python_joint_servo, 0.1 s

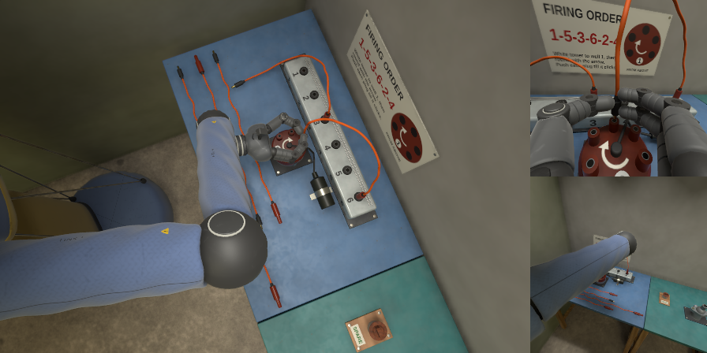R joints 88 25 -134 101 -66 -90 -72, 896 -262 144, 94 -29 -17, -29 -96 4, 5, tips 0 -18 160, 15 8 161, -15 11 162. Torso joints 899. Base. Camera 651 -466 1121, 9 15 -98, 88 -48 0
arm.servo_j([1.534, 0.441, -2.339, 1.763, -1.158, -1.571, -1.250])
arm.gripper.move(0.005)
arm.move_thumb(0.000, -0.018, 0.160)
arm.move_index(0.015, 0.008, 0.161)
arm.move_middle(-0.015, 0.011, 0.162)
torso.move(0.899)
base.move(0.000, 0.000, 0.000)

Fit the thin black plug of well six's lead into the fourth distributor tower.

arm.servo_j([1.538, 0.432, -2.355, 1.760, -1.149, -1.558, -1.237])
arm.gripper.move(0.000)
arm.move_thumb(0.000, 0.000, 0.149)
arm.move_index(0.015, -0.007, 0.153)
arm.move_middle(-0.015, -0.005, 0.153)
